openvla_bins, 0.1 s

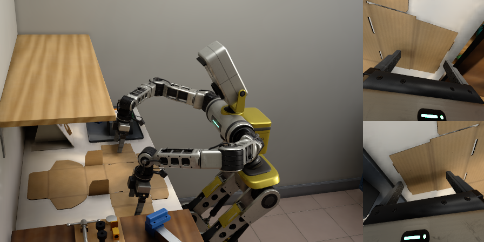R -297 110 1942, -25 91 32, 27 38 -88, 110. L -175 308 1544, -28 87 41, 26 48 -84, 110. Base. Camera 1779, 7 -90 -43

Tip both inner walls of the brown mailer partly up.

128 130 130 128 128 128 255 128 130 128 128 128 128 255 128 128 128
